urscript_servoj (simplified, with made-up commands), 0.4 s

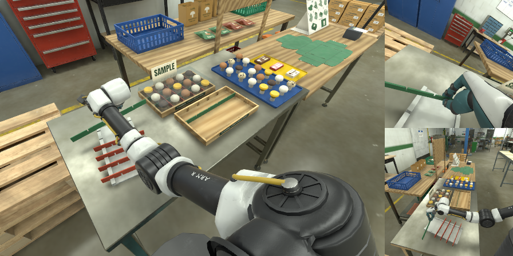R joints 51 -2 53 -4 -62 19, 711 -207 916, 7 16 -99, 97 -25 3, 0, tips 15 37 125, 23 50 126, 7 55 125, -9 41 63, -21 39 57. Torso joints 369. Base. Head -43 46. Camera 64 -58 1471, 49 -47 -73, -68 -73 2
servoj([0.8851, -0.0366, 0.9221, -0.0699, -1.0868, 0.3320])
rq_move(254)
set_thumb([0.015, 0.037, 0.125])
set_index([0.023, 0.050, 0.126])
set_middle([0.007, 0.055, 0.125])
set_ring([-0.009, 0.041, 0.063])
set_little([-0.021, 0.039, 0.057])
set_torso([0.369])
set_base([0.000, 0.000, 0.0000])
set_head([-0.7509, 0.8004])

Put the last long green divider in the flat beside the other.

servoj([0.8398, 0.0187, 1.1193, -0.0049, -1.2401, 0.2955])
set_thumb([0.016, 0.041, 0.124])
set_index([0.024, 0.052, 0.126])
set_middle([0.006, 0.053, 0.124])
set_ring([-0.010, 0.041, 0.063])
set_base([0.000, 0.000, 0.0001])
set_head([-0.7483, 0.7998])
